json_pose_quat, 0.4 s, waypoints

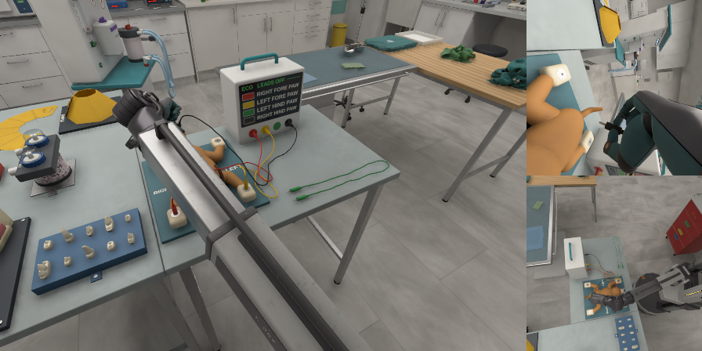R 730 402 1009, 39 -52 -76, 85 52 8, 0, tips 18 36 104, 19 58 104, 7 33 70, -8 29 64, -17 31 56. Base. Camera 37 170 1437, 74 -2 -67, -3 -100 0
{"arm": {"position": [0.730, 0.402, 1.009], "rotation": [0.319, 0.470, 0.812, -0.135], "gripper": 0.000, "thumb": [0.018, 0.036, 0.104], "index": [0.019, 0.058, 0.104], "middle": [0.007, 0.033, 0.070], "ring": [-0.008, 0.029, 0.064], "little": [-0.017, 0.031, 0.056]}, "base": [0.000, 0.000, 0.000]}

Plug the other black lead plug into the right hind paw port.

{"arm": {"position": [0.737, 0.485, 0.994], "rotation": [0.415, 0.393, 0.798, -0.190], "thumb": [0.018, 0.041, 0.101], "index": [0.020, 0.050, 0.099], "middle": [0.007, 0.033, 0.069], "ring": [-0.008, 0.029, 0.063], "little": [-0.016, 0.031, 0.058]}}
